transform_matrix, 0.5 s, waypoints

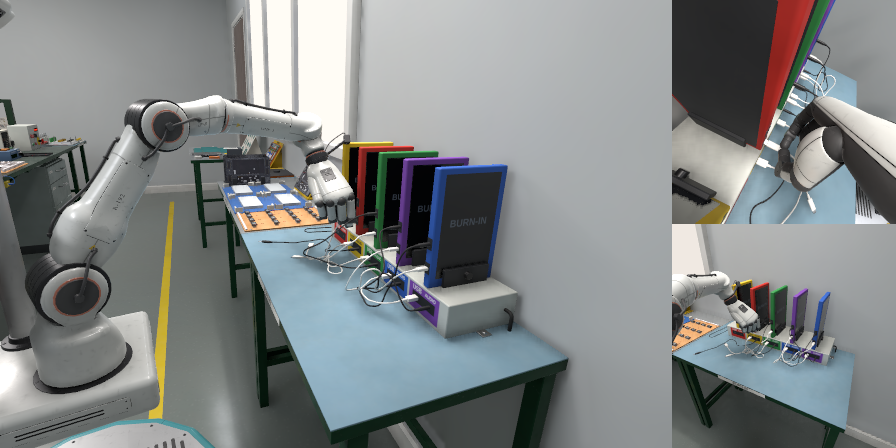R 725 97 112, 28 17 -95, -9 -98 -20, 0, tips 23 56 156, 26 75 157, 10 65 89, -15 61 79, -32 59 72. Base. Camera 187 -812 452, 47 83 -30, 88 -48 2
matrix: 0.955 -0.093 0.281 0.725 -0.144 -0.976 0.165 0.097 0.259 -0.198 -0.945 0.112; gripper: 0.000; thumb: 0.023 0.056 0.156; index: 0.026 0.075 0.157; middle: 0.010 0.065 0.089; ring: -0.015 0.061 0.079; little: -0.032 0.059 0.072
base: 0.000 0.000 0.000

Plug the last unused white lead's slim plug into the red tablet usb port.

matrix: 0.955 -0.092 0.283 0.727 -0.143 -0.976 0.165 0.097 0.261 -0.198 -0.945 0.113; thumb: 0.026 0.070 0.149; index: 0.029 0.062 0.150; middle: 0.009 0.064 0.089; little: -0.031 0.059 0.072
